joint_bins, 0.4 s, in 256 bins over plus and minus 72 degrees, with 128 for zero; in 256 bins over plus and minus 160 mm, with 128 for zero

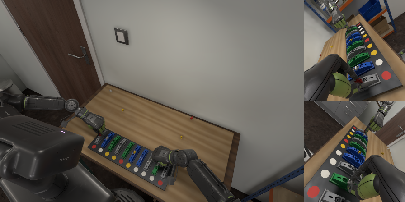R joints 86 57 -104 120 110 -43 -50, 345 -109 66, 2 9 -100, -12 99 9, 1, tips 15 34 124, 16 55 126, 7 45 65, -10 42 58, -22 41 53. L joints 20 95 -45 129 120 -37 -63, 292 254 67, 4 -13 -99, -26 95 -13, 0, tips 15 -35 125, 16 -56 126, 6 -44 65, -10 -42 57, -22 -41 52. Torso joints 384. Base. Camera 78 -280 883, 53 40 -74, 59 -80 -1

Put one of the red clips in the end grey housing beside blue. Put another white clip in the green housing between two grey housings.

128 128 128 128 128 128 128 34 128 121 128 127 137 128 128 127 131 128 128 130 128 127 130 128 128 128 128 128 128 128 34 128 136 128 127 119 128 128 129 131 128 129 131 128 129 130 128 128 128 128
